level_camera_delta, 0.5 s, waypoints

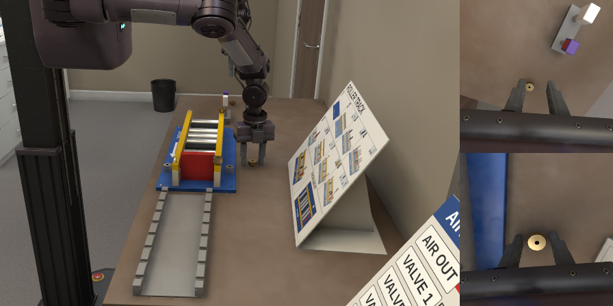R 83 570 1190, 0 100 0, 97 0 23, 42. L 38 430 1673, 0 100 0, -95 0 -30, 31. Base. Camera 573, 1 42 91, 100 -3 0

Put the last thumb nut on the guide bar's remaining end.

R500500499501500500459 L500500500 B500500500
